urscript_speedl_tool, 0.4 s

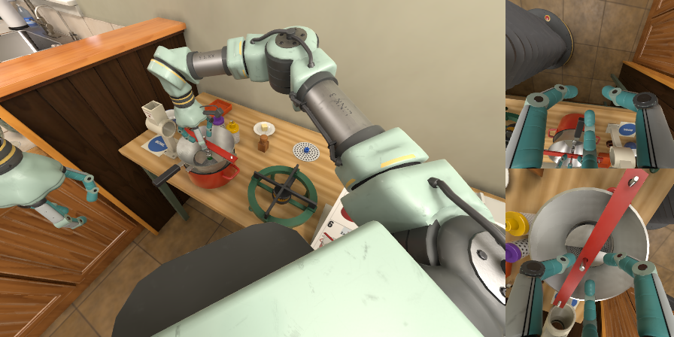R -174 426 456, 8 99 6, -60 10 -79, 49, tips 0 -33 147, 28 16 146, -28 16 146. L -373 355 166, 0 100 0, -99 0 -13, 43, tips 0 30 146, 25 -15 146, -26 -15 147. Base. Head -24 52. Camera 604, 0 79 61, 100 0 0

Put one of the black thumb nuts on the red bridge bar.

speedl(in_tool([0.143, -0.149, -0.049, -0.05, -0.01, -0.48]), a=5) # right
rq_move(188) # right
set_thumb([0.000, 0.015, -0.003]) # right
set_index([-0.017, -0.010, -0.003]) # right
set_middle([0.017, -0.010, -0.003]) # right
speedl(in_tool([0.000, 0.000, 0.000, 0.00, 0.00, 0.00]), a=5) # left
rq_move(178) # left
set_thumb([0.000, 0.000, 0.000]) # left
set_index([0.000, 0.000, 0.000]) # left
set_middle([0.000, 0.000, 0.000]) # left
set_base([0.000, 0.000, 0.000])
set_head([0.00, 0.00])
